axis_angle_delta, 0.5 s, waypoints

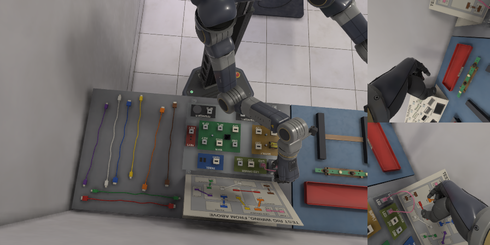R 605 -144 243, 1 -21 -98, 100 4 0, 23, tips 15 21 124, 15 73 126, 6 43 74, -10 40 66, -21 39 60. L 692 208 305, 38 32 -87, -66 75 -1, 22, tips 15 -21 124, 15 -73 126, 6 -44 74, -10 -40 66, -21 -39 60. Base. Camera 516 -494 1206, -22 10 -97, 37 93 1

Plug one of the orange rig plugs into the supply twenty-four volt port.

right position: 0.0 0.0 0.0; rotation: 0.89 0.00 -0.46 0.1; gripper: 2.2; thumb: 0.0 0.0 0.0; index: 0.0 -0.1 0.0; middle: 0.0 0.0 0.0; ring: 0.0 0.0 0.0; little: 0.0 0.0 -0.1
left position: 0.0 -0.1 0.0; gripper: 2.3; thumb: 0.0 0.0 0.0; index: 0.0 0.0 0.0; middle: 0.0 0.0 0.0; little: 0.0 0.0 0.0
base: 0.3 0.1 -8.0
